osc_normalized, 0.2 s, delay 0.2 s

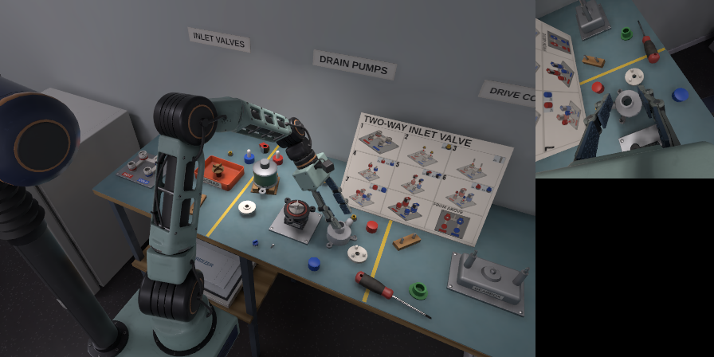R 472 -229 96, -9 -63 -78, -99 14 0, 56. Base. Camera -224 -368 868, 65 35 -68, 45 -89 -2

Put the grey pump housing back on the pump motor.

[-0.001, -0.002, -0.091, 0.000, 0.000, 0.000, 0.47, 0.000, 0.000, 0.000]
